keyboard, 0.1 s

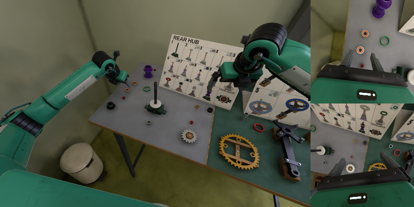R 266 342 401, 2 94 33, 100 -1 -3, 110. L -173 485 606, 20 88 43, 92 0 -40, 54. Base. Camera 559, 0 73 68, 100 0 0

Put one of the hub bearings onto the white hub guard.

L> f11 w5
